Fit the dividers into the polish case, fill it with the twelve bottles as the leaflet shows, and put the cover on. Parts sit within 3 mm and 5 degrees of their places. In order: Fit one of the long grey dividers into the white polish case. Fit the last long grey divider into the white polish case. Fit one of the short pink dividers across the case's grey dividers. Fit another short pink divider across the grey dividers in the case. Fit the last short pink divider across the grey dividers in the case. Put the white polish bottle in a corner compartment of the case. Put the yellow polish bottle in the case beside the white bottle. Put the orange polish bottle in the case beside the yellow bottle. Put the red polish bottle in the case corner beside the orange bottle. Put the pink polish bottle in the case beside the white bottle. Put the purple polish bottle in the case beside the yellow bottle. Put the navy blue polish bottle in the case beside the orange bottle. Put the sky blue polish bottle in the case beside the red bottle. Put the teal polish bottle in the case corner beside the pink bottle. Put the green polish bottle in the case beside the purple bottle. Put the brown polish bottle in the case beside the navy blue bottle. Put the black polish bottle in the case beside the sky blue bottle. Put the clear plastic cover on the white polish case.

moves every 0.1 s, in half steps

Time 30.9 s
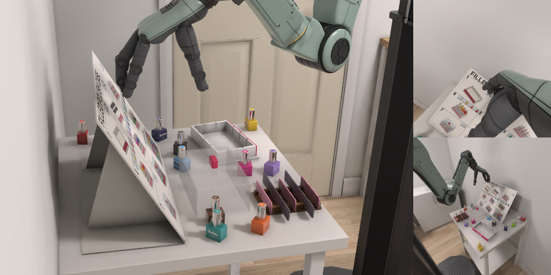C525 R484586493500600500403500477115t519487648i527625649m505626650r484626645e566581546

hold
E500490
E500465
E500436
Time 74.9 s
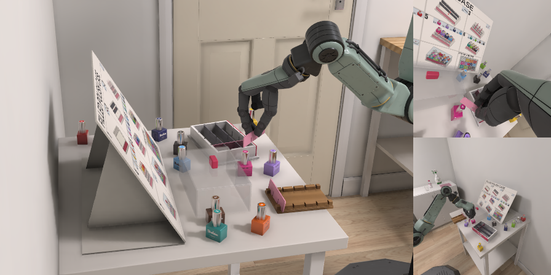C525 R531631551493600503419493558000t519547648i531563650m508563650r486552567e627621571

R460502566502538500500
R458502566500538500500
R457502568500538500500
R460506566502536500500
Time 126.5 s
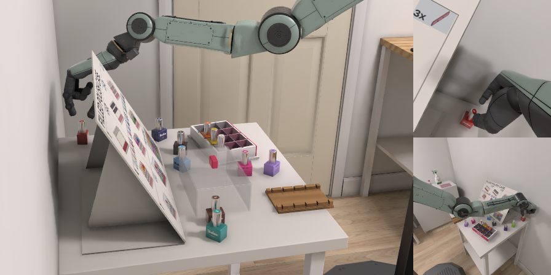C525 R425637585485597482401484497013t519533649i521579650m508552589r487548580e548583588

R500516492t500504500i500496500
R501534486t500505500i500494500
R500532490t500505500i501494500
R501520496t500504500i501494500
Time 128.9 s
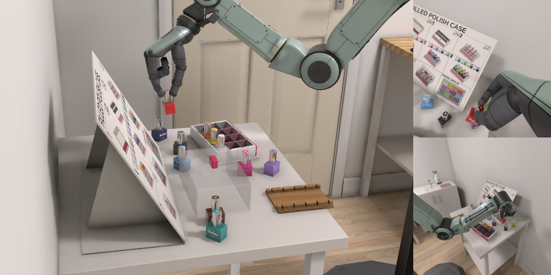C525 R479623588506596473404499473005t520539648i522571650m508554576r486552567e577607592

R595510506496488489500
R583522507496488489500
R558532506496490489500
R530542503497494493500
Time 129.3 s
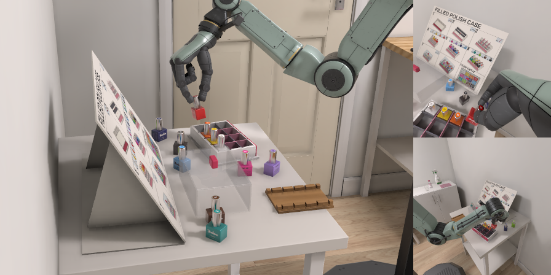C525 R497627589514595472406504466005t520539648i522571650m508554576r486552567e587612592

R510536500499496496500
R502518500
hold
hold
hold
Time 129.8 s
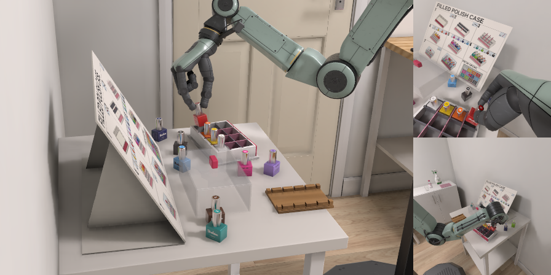C525 R498632589516594472407506464005t520539648i522571650m508554576r486552567e588613591

hold
R499504498501496496500
R499508498501494494500
R496510499501496496500
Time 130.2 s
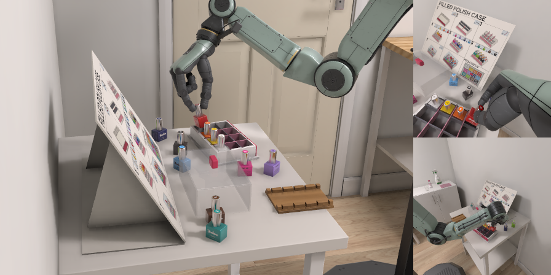C525 R498633589520594473408508462005t520539648i522571650m508554576r486552567e587612592

R496510499
R498508501501500504500
R500504502504500511500
R509504498506500518500
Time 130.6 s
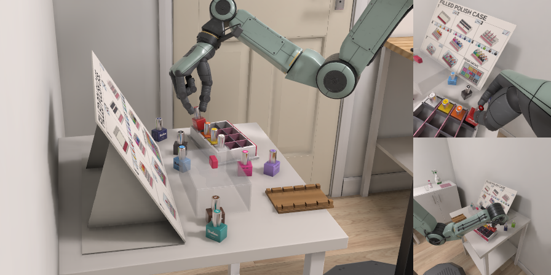C525 R498635589517595474408505461005t520539648i522571650m508554576r486552567e588613591

R517506496506500526500
R522510495506500528500
R520514494506500526500
R511518496
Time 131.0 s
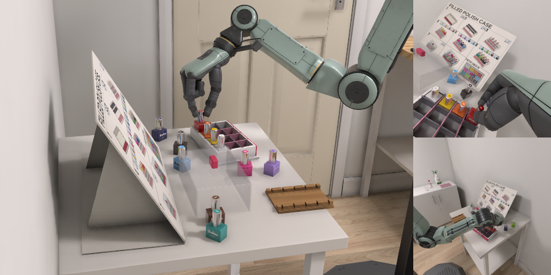C525 R501637589496598479409488461005t520539648i522571650m508554576r486552567e601618586

R504522499501500504500
R500520500
R500516498
R500508498
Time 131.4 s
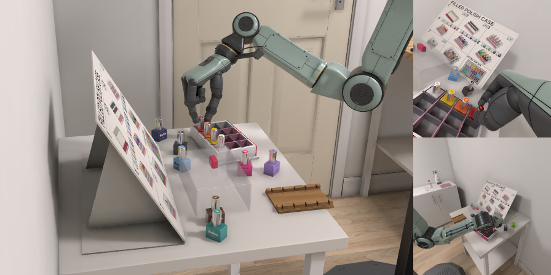C525 R501641588495598479409488461005t520539648i522571650m508554576r486552567e604619585

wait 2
R500502500t501506498i501494498
Rt500502499i500498499
Rt500499500i500501500
hold
Rt500499500i500501500
Rt500499500
Rt500497500i499503500
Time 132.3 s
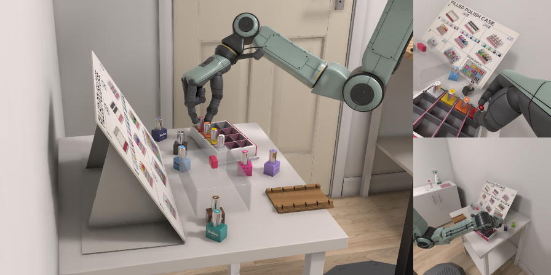C525 R501641588496598479409488461007t520537648i521573650m508554576r486552567e604619585

Rt500495500i499507500m500499503r500498504
Rt500496500i499506500m500499504r500497507
Rt500499500m500498509r500497508
R500496500m499500506r500499507
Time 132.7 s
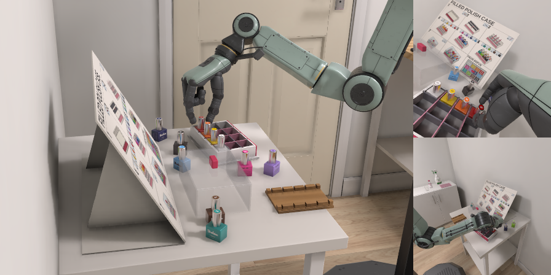C525 R501641588496598479409488461014t519533648i520579650m509553581r487549574e604619585

R502476499500506500500m499501505r500500505
R506454493502514499500m500500503r500500504
R513448479504524499500i500499500m500500503
R523452462507532497500
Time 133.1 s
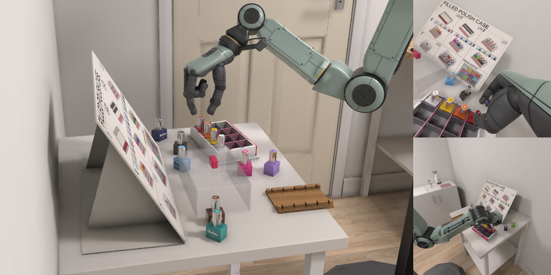C525 R503633586494598481405489471014t520534648i520580650m508553587r487549579e606619583

R531462448507534497500m500500502
R534474442507536497500m500500502
R535484440507536496500
R535490438505536495500m500500501
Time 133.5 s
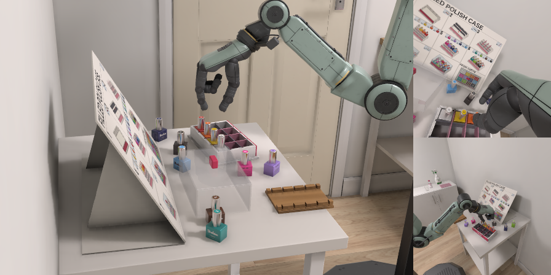C525 R510627574492599489400492498013t520534648i520579650m508553589r487549580e615621577

R535494438505534495500
R535496440505534495500
R534498444503532495500
R530498450503530495500
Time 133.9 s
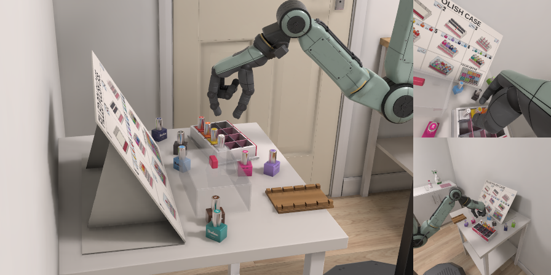C525 R518626562493600495403495524013t520534648i520579650m508553589r487549580e620621574

R518500469503518497500
R504500491500506498500
hold
hold
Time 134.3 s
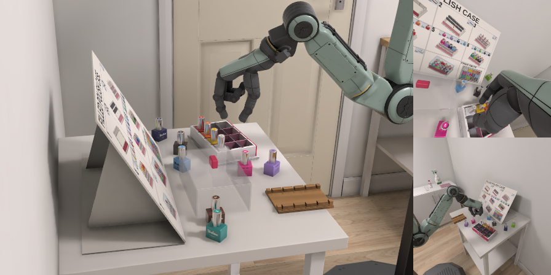C525 R520626558494600496406496533013t520534648i520579650m508553589r487549580e620621573

R500500500
R500494498
R500484500e500484500
R500472500e504468501
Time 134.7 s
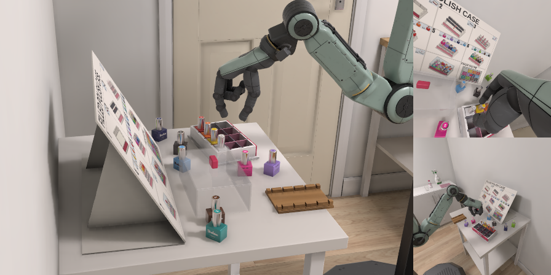C525 R520624558495600496405496532013t520534648i520579650m508553589r487549580e619620573

R500460500e502460500
R500452500e494458499
R500448500e494458499
R500456500e498458500
